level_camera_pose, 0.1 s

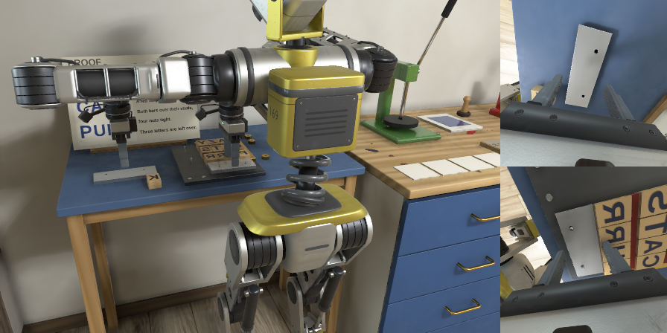R -49 442 1058, 0 100 0, -32 0 95, 65. L -352 430 1019, 0 100 0, -34 0 94, 74. Base. Camera 490, 1 41 91, 100 -1 0
R488610514500600500468500595065 L412607505500600500466500594074 B500500500

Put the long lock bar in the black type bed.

R488610514500600500468500595072 L412608505
